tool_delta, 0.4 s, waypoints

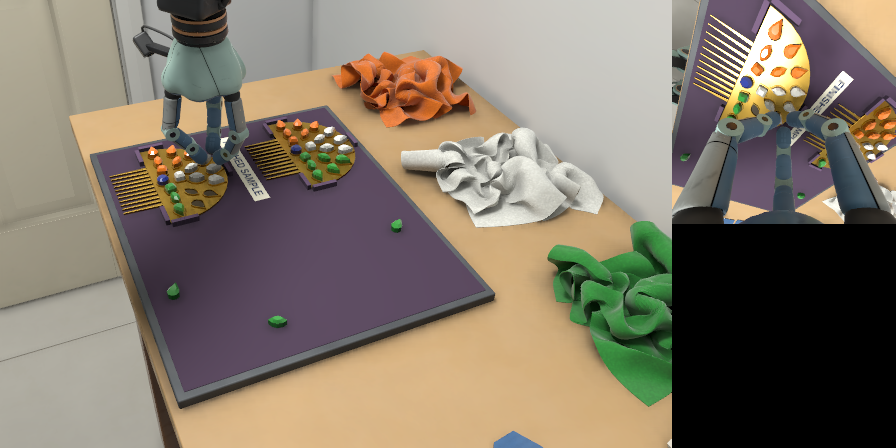R -136 479 721, 0 100 0, 88 0 48, 10, tips 0 -13 146, 11 6 146, -11 6 146. Base. Camera 1335, 2 63 77, 100 -3 0

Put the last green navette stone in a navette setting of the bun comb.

R402488496500500449509t500496500i504503501m496503501
